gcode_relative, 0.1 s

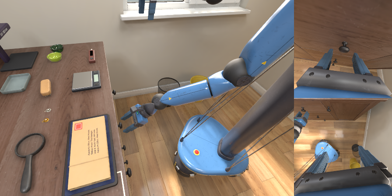R 635 54 1140, 4 5 -100, 83 -56 0, 94. L 518 449 746, 58 47 -67, 70 -70 11, 62. Camera 253 755 1374, 30 -61 -73, -87 -48 4

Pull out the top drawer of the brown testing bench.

T2 G91 G1 X6.3 Y4.6 Z-3.0
